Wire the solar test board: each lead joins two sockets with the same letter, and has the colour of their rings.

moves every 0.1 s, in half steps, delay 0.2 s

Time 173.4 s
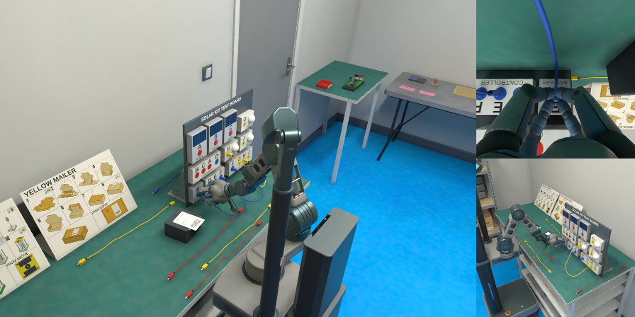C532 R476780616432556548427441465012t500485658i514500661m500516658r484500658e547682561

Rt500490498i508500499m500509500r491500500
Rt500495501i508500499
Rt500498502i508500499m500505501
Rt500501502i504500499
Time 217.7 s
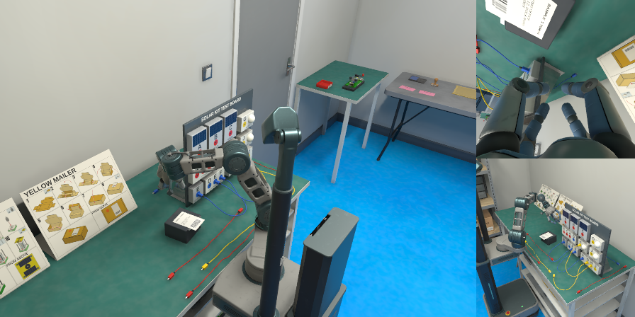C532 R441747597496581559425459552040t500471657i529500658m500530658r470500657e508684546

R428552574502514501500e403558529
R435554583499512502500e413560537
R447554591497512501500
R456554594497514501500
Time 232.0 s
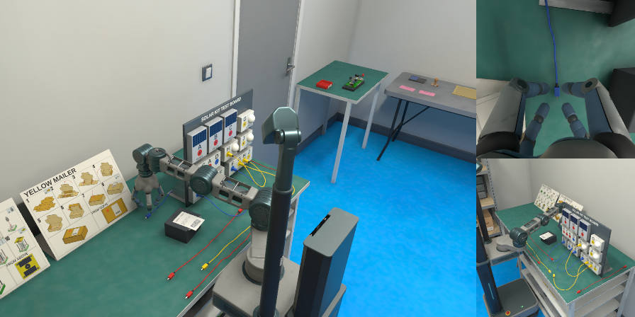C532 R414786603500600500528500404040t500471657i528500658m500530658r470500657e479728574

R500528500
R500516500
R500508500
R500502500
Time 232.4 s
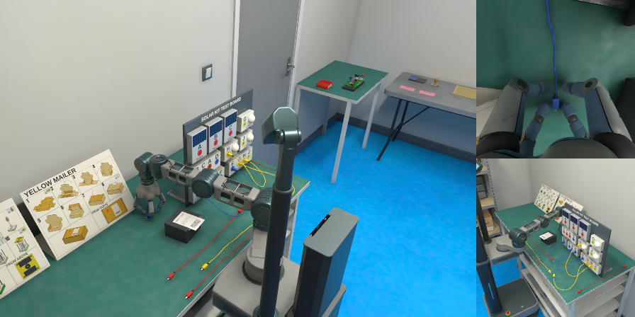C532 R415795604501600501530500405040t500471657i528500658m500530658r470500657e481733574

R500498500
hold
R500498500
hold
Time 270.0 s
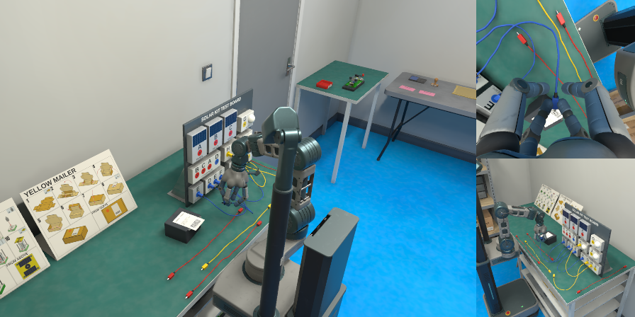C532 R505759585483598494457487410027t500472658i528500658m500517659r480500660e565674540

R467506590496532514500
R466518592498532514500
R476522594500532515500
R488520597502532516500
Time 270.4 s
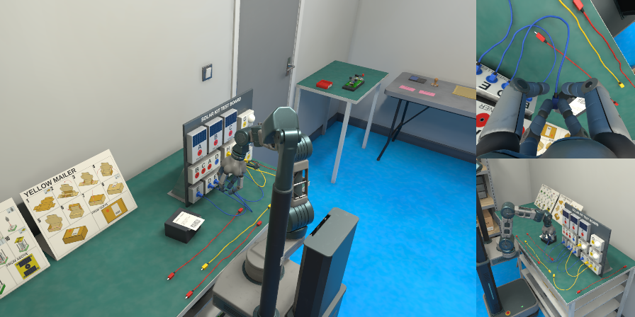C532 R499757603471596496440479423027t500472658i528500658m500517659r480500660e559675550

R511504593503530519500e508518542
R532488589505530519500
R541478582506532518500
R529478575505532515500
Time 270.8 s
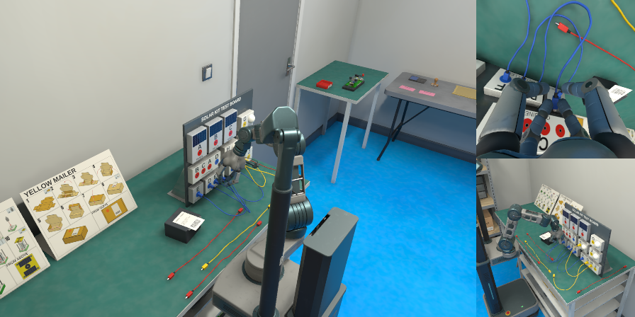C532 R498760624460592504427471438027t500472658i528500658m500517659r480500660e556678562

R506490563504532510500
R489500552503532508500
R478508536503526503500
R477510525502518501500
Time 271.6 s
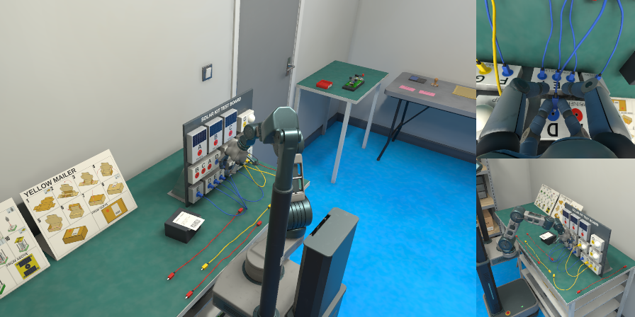C532 R499758644455587522414464465027t500472658i528500658m500517659r480500660e556680568

hold
hold
R494500504502504501500
R488498508502508501500
R486496507500506500500
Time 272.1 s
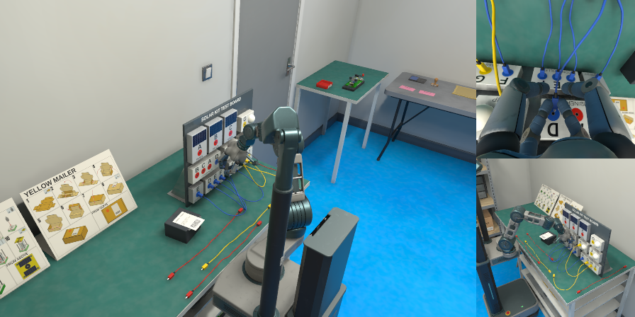C532 R498758644455586523413464466027t500472658i528500658m500517659r480500660e556680568

R488496508
R493498506502500501500
R494498504503500503500
R495498502506500507500
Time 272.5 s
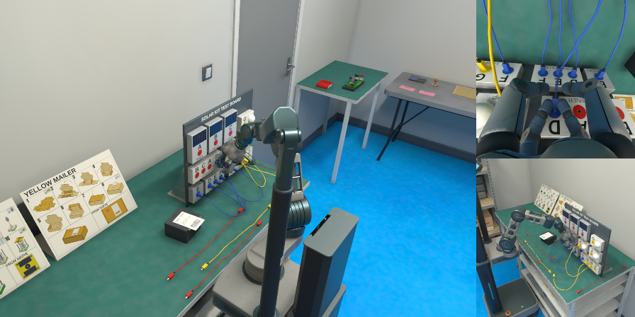C532 R496757646456586524412464468027t500472658i528500658m500517659r480500660e554680568

R495498502507500509500
R495498502507500509500
R495496502507500509500
hold
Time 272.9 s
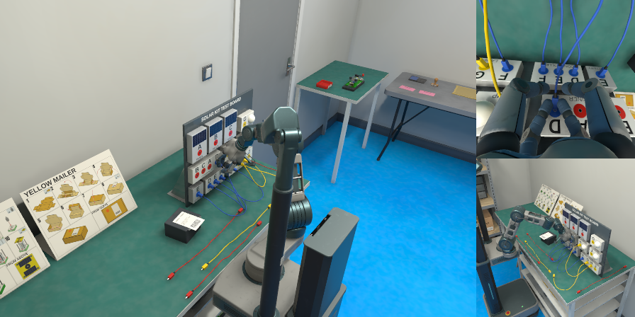C532 R496758646452583528414461467027t500472658i528500658m500517659r480500660e555680568

hold
hold
R493494501505500504500
R493492501505500509500
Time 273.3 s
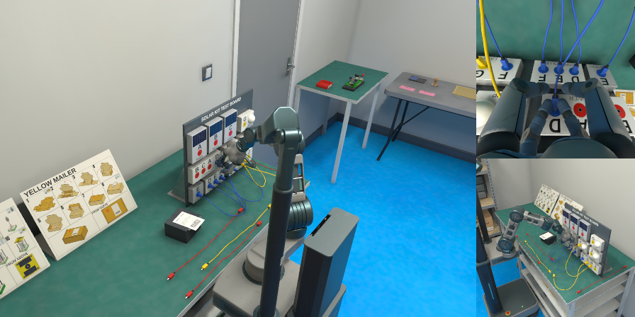C532 R496758646450581529415459467026t500472658i528500658m500517658r480500660e556680567

R490490502507498509500m500499499r505500497
R490490502508498512500m500498498r507500496
R491494501508500512500m500497497r508500495
R491494501509500510500m500494496r511500494
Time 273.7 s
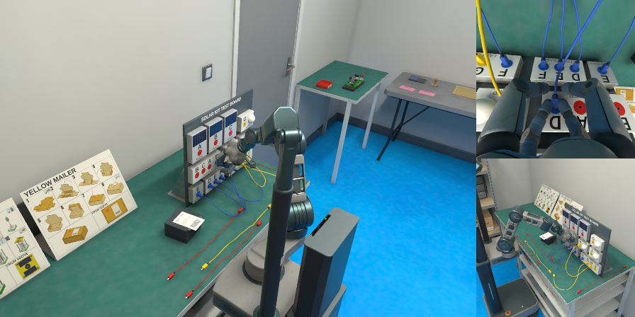C532 R495757646446578532417457465028t500472658i528500658m500518659r480500659e557680566

R493494501506498507500m500490495r513500493
R493494501m500486494r514500493
R495498502
R493502501
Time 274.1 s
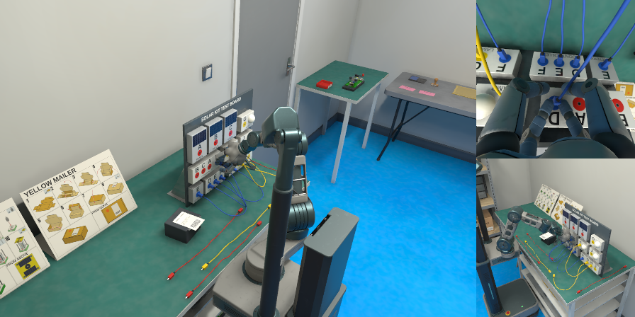C532 R494756646442573535420453463030t500472658i528500658m500520658r483500657e559680565

hold
R493502501
hold
hold
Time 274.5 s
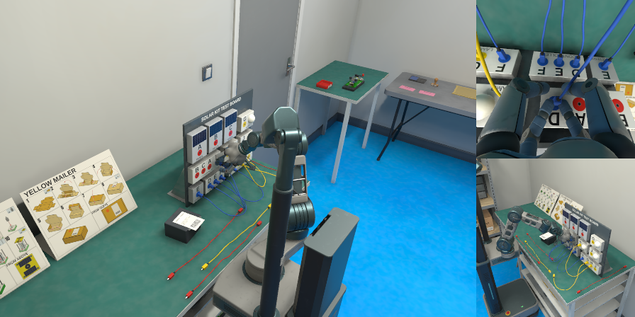C532 R494756646441573535420453463030t500472658i528500658m500520658r484500657e559680565

R494500504500500500500
hold
Rm500494499r501500501
R495500502m500490498
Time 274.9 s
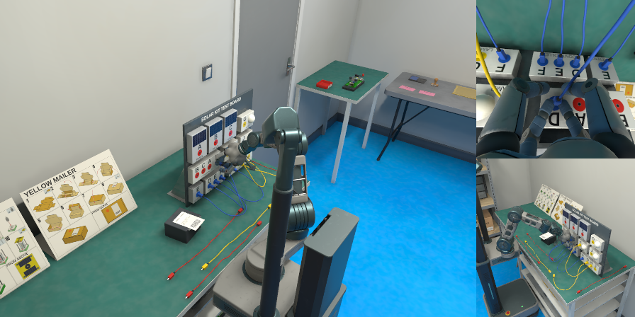C532 R494756647441573535420453463030t500472658i528500658m500520658r484500657e559680565

Rr502500502
Rm500487496r504500501
Rm500484493r506500499
Rm500483492r508500497
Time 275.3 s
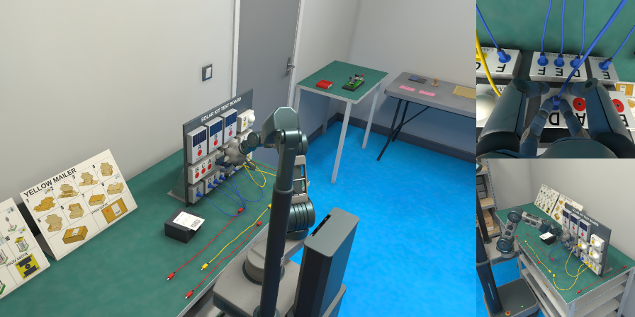C532 R494756646441573535420453463030t500472658i528500658m500520660r482500659e559680565

hold
R491502501
hold
hold
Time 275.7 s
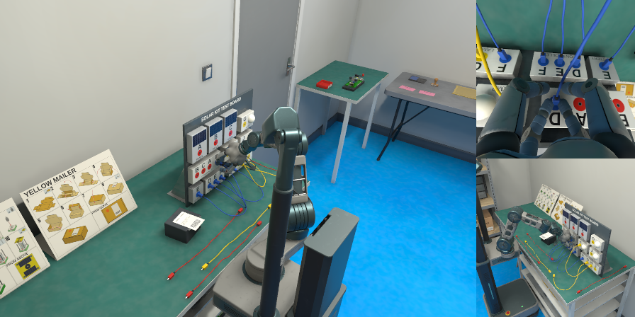C532 R494756647441573535420453463028t500472658i528500658m500519660r482500660e559680565

Rm500503500r494500500
Rm500505500r492500500
Rm500506500r492500500
Rr491500501
Rm500501501r490500503
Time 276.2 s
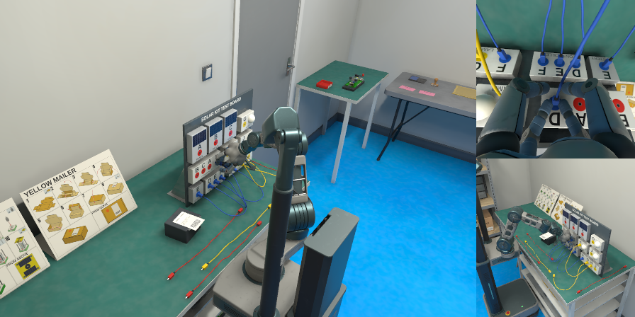C532 R494756647441573535420453463031t500472658i528500658m500521659r479500659e559680565

Rm500498500r490500504
Rm500497500r495500503
Rm500497500r498500503
Rm500498500r500500502
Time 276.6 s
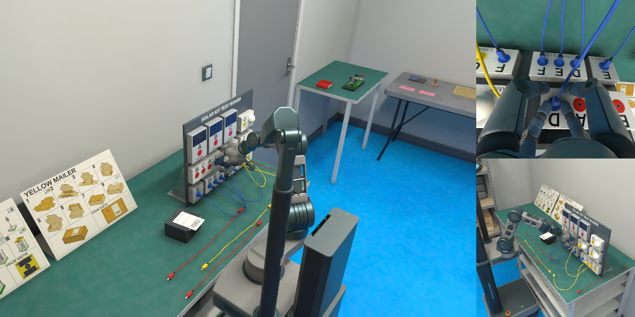C532 R494756647441573535420453463034t500472658i528500658m500524660r478500658e558680565

Rr500500502
Rm500497499r498500503
Rr495500503
Rm500496499r492500503
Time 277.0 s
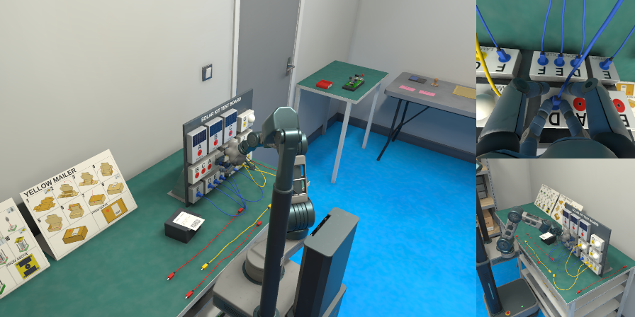C532 R494756647441573535420453463032t500472658i528500658m500522660r480500660e558680565

Rm500495498r489500502
R496502500501500503500m500494498r491500500
R500498496506504511500m500494497r492500499
R506494490510510522500r491500500
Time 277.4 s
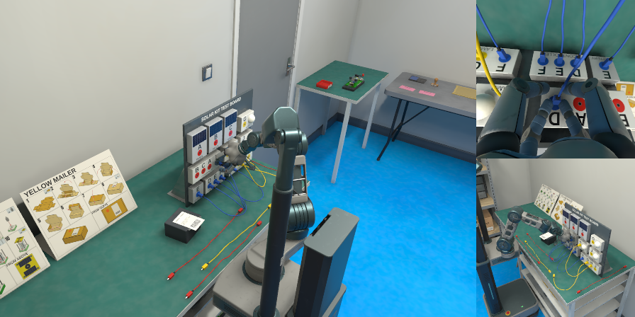C532 R494756647441573535420453463031t500472658i528500658m500521660r480500661e559680565

R511490485513512527500r491500502
R512492486511512524500m500500499r497500502
R508496490508506516500m500505501r503500500
R504498495m500507501r505500498
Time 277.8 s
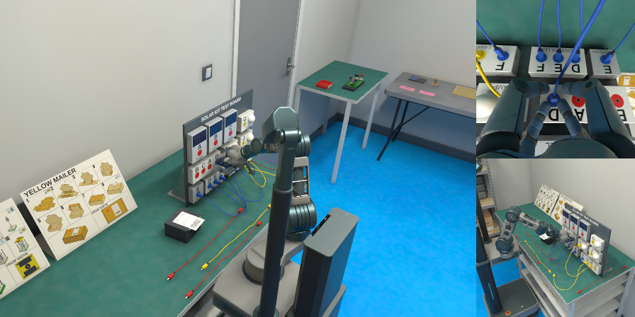C532 R495755645435562543424445465026t500472658i528500658m500516658r472500660e562679562

R501500498501500503500m500506500r504500497
R500500500
hold
hold
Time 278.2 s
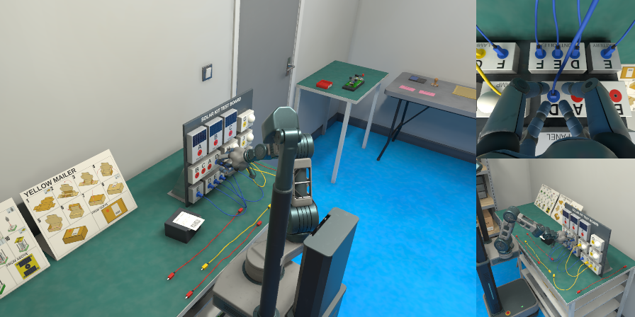C532 R496754644432556547427441465032t500472658i528500658m500522658r475500659e564679560

Rm500501500
hold
hold
R503500503
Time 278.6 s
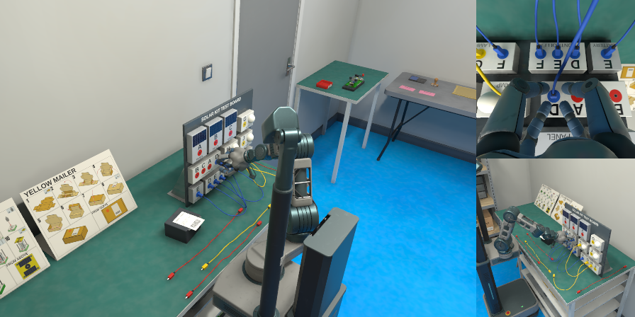C532 R496754644432555548428441465034t500472658i528500658m500524658r476500658e564679560

R506502507
hold
R501500503
R499498502
hold
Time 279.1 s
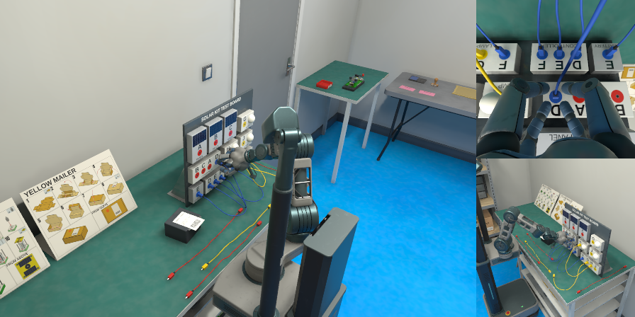C532 R497754645432555547428441465034t500472658i528500658m500524658r476500658e564679561

hold
hold
Rt500511500i491500500m500492500r509500500
Rt500514500i492500501
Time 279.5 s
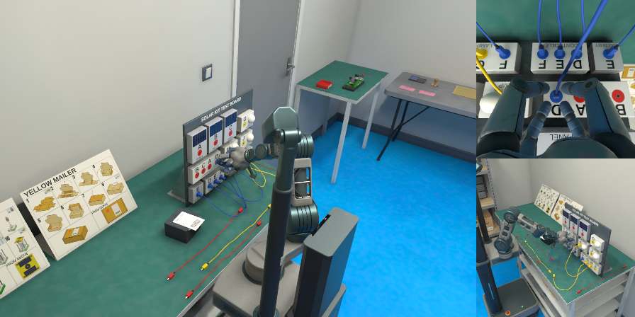C532 R496754645432555547428441465034t500472658i528500658m500524658r476500658e564679561

Rt500512500i492500501
Ri492500501
Ri492500500
Ri490500499m500499500
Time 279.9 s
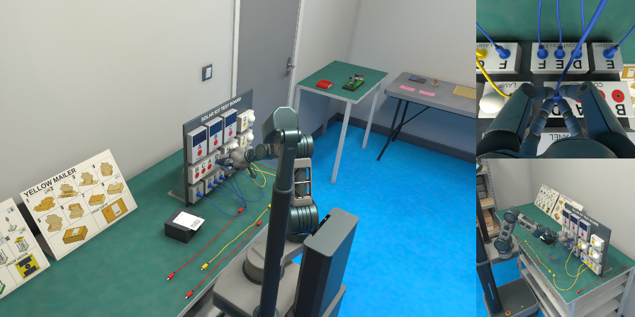C532 R496754645432555547428441465013t500485658i520500659m500517658r484500658e564679561

R500500500t500501499i490500498
Rt500502499i488500497
Ri488500496
Rt500504498
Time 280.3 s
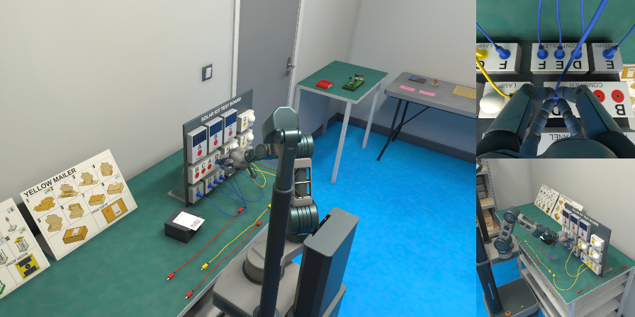C532 R497754645432555547428441465012t500485658i515500660m500516658r484500658e564679561

Rt500505498i489500495
Rt500506497
hold
hold
R496496500
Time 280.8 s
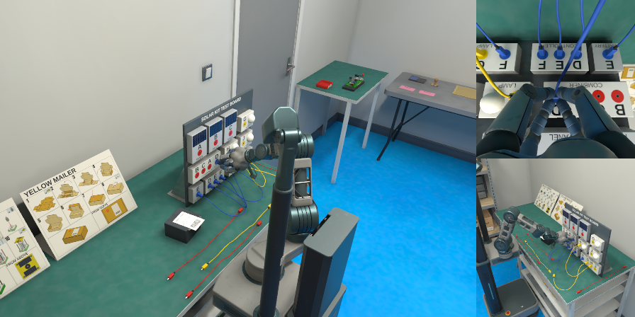C532 R497754645432555547428441465011t500486658i514500661m500516658r484500658e564679561

R494492500
R493494501
R491498505
R491500507
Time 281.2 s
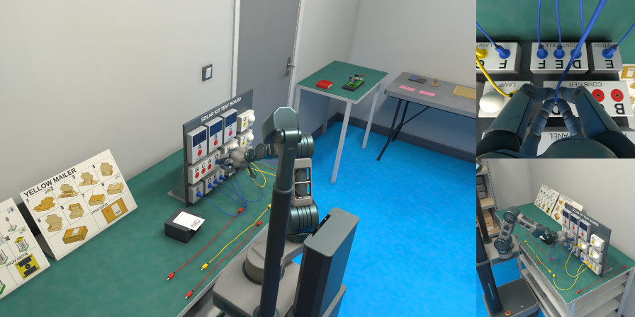C532 R496753645432556547427441465011t500486658i514500661m500516658r484500658e564679560

hold
R490500504
hold
Rt500500501
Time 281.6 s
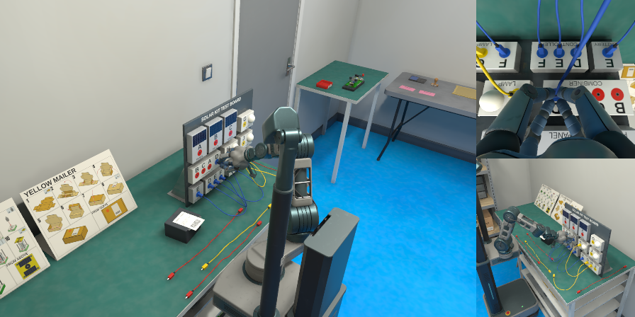C532 R496753645432556547427441465011t500486657i515500661m500516658r484500658e564679560

R491500505
hold
Rt500502499
Rt500503498
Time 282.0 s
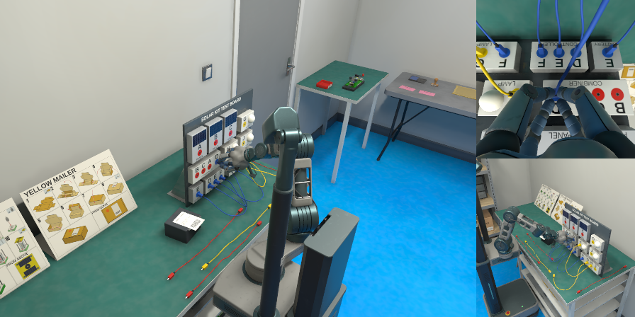C532 R496753645432556547427441465012t500485658i515500661m500516658r484500658e563679560

Rt500505497
R489500506
R486500507
R483500510
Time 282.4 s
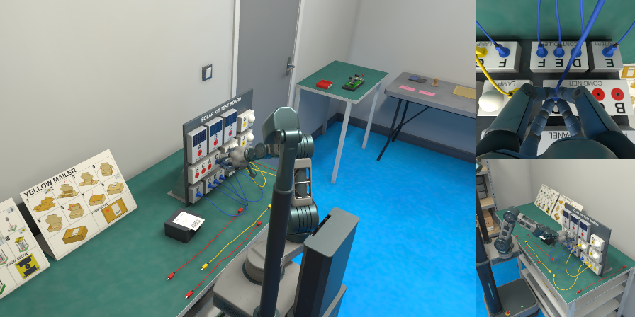C532 R496753645432556547427441465012t500485658i514500661m500516658r484500658e563679560

R480500511
R478500512t500501500
R483500510
R483498510502500501500t500503500
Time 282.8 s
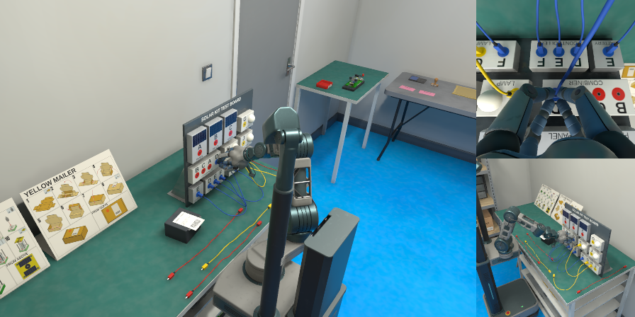C532 R495753646432556547427441465011t500486658i514500660m500516658r485500658e563679561

R483498510t500504499
Rt500505498
Rt500506497
hold
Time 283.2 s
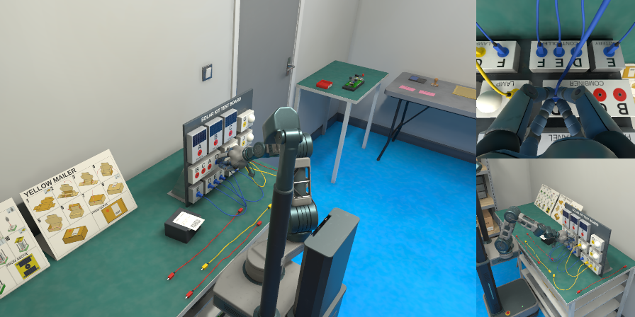C532 R495753646433557547427441466012t500485659i514500660m500516658r485500658e562679561

hold
hold
hold
R484498508
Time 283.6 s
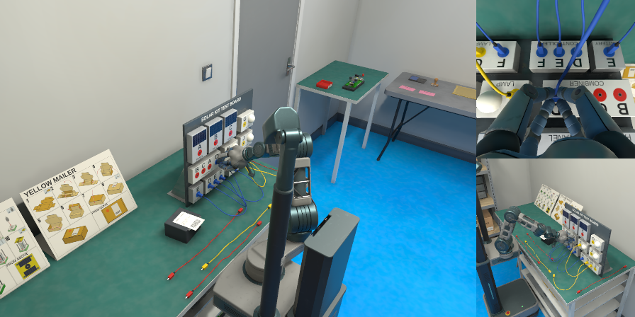C532 R495753646433557547427441466012t500485658i514500660m500516658r485500658e562679561

R488496504
R495494502
R502494496
R508496492
Rt500501499
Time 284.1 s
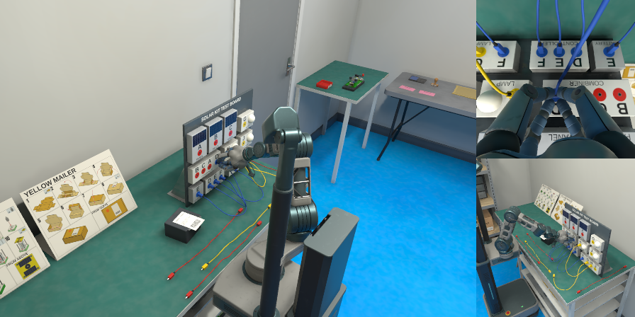C532 R495753646432557547427441465012t500485658i515500661m500516658r485500658e563679561

R504500495t500502498
R506498496t500503498
Rt500505497
R505498498500502500500t500507497
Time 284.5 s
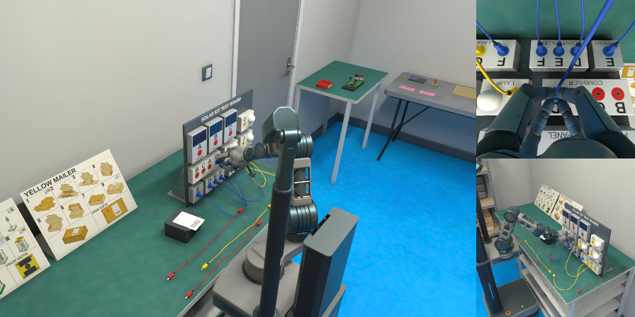C532 R495753645432556547427441464013t500484658i514500661m500516658r485500658e563679560

Rt500508497
hold
Rt500489500i508500500m500508500r492500500
Rt500489497
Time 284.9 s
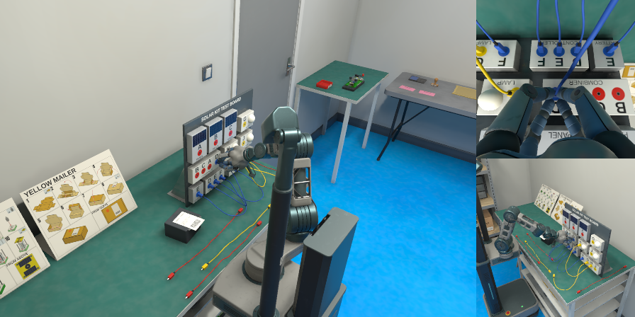C532 R495753645432555548427441465012t500486658i514500661m500516658r485500658e563679560

R503500497t500490497i508500500m500508499r492500499
Rt500489499i508500499m500508499r492500499
Rt500494502i508500499m500508500r492500500
Rt500498502i507500499
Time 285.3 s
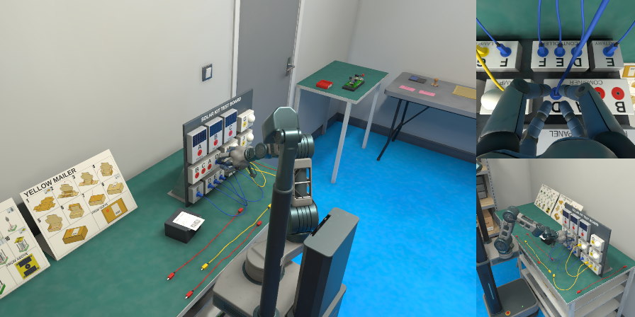C532 R496752645432555548427441465031t500475655i522500660m500524657r476500657e564678559

Rt500502501i503500498
Rm500501500
hold
hold
R516482487498500499500
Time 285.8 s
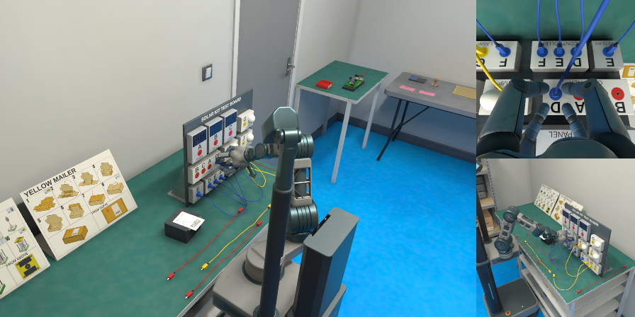C532 R496753645432556548427441465041t500471657i528500658m500531657r470500657e563678560

R535466473497500497500
R555458456493500491500
R563464442489498485500e534486425
R567474433485498479500e532488423
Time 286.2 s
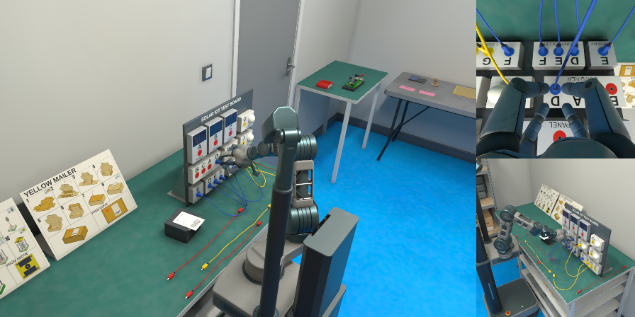C532 R501748641433557547426442466040t500471657i528500658m500531657r470500657e566677555

R570480427482500475500
R566478426483500478500
R559474427485500479500
R548476433483498478500
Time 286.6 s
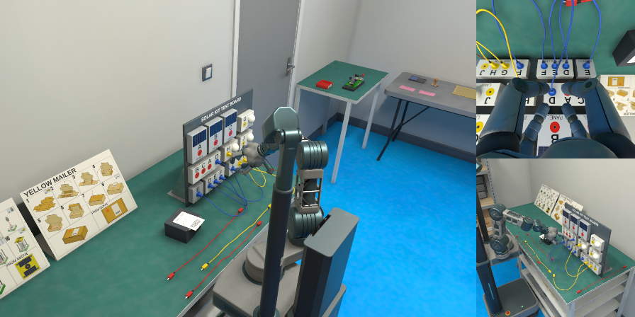C532 R515743627443571541418450472040t500471657i528500658m500531657r469500657e572674539

R535482443483498478500
R529490458487500484500
R526496470491500490500
R516500483
